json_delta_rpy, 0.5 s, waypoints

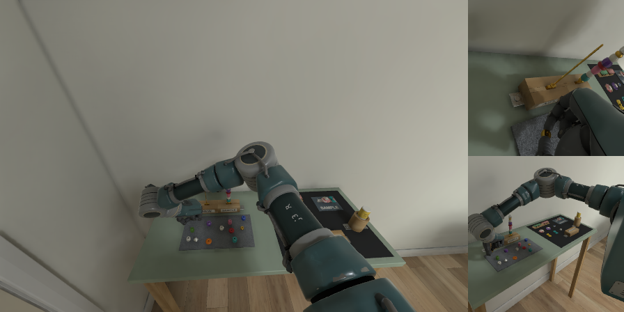R 566 -31 26, 0 -1 -100, 36 -93 1, 2, tips 18 34 106, 19 58 108, 6 44 65, -10 41 58, -22 41 52. Base. Camera 138 -35 573, 79 -32 -53, -38 -93 0

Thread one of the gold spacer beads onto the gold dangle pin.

{"arm": {"position": {"x": 14.1, "y": -23.7, "z": 101.5}, "grip": 0.01, "thumb": {"thumb_x": 0.3, "thumb_y": 2.8, "thumb_z": -1.2}, "index": {"index_x": 0.6, "index_y": -3.7, "index_z": -1.6}, "middle": {"middle_x": 0.0, "middle_y": 0.2, "middle_z": 0.0}, "ring": {"ring_x": -1.0, "ring_y": 0.9, "ring_z": -0.9}, "little": {"little_x": 0.6, "little_y": -0.7, "little_z": 0.5}}, "base": {"forward": -0.3, "left": 0.3, "turn_left": 0.0}}
